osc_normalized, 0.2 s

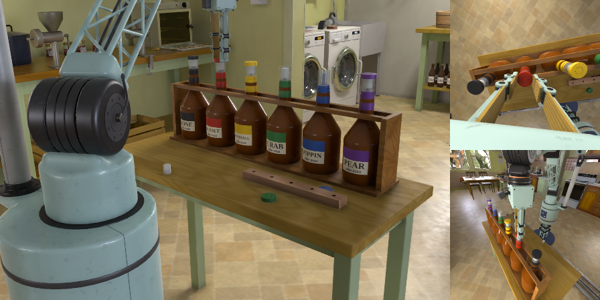R 897 487 358, 1 1 -100, -31 -95 -1, 43. Camera -403 -779 586, 68 66 -32, 69 -73 -3

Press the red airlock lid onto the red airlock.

[-0.001, -0.001, 0.069, 0.000, 0.000, 0.000, 0.62]
